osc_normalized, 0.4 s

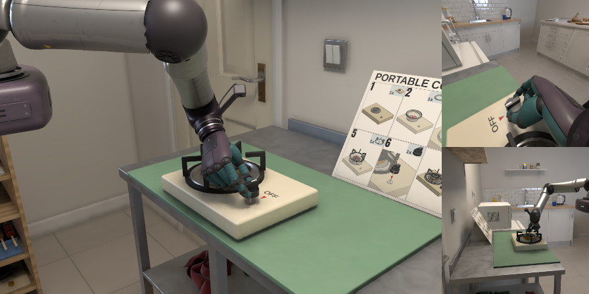R 493 -148 953, 43 -41 -80, -68 -73 1, 19, tips 15 23 124, 15 69 125, 7 45 63, -10 43 56, -22 42 51. Base. Camera 81 -839 1337, 43 84 -34, 88 -47 -5

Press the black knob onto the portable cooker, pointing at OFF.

[-0.002, 0.005, -0.046, 0.004, -0.008, -0.019, 0.93, 0.000, 0.000, 0.000, 0.000, 0.000, 0.000, 0.000, 0.000, 0.000, 0.000, 0.000, 0.000, 0.000, 0.000, 0.000, 0.000, 0.000, 0.000]
